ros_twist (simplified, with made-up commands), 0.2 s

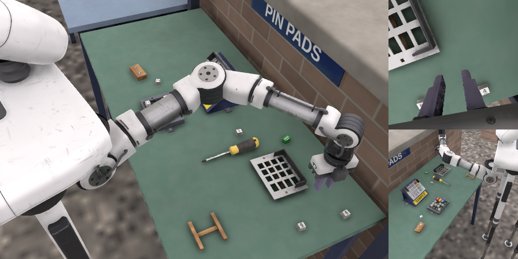R 753 -351 72, 0 -1 -100, 91 -42 1, 26. Base. Camera 107 -564 913, 43 53 -73, 78 -62 1

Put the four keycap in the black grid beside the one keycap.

twist: {linear: {x: 0.048, y: -0.250, z: -0.038}, angular: {x: -0.04, y: 0.03, z: 0.74}}
gripper: {position: 0.026}
cmd_vel: {linear: {x: 0.000, y: 0.000}, angular: {z: 0.00}}
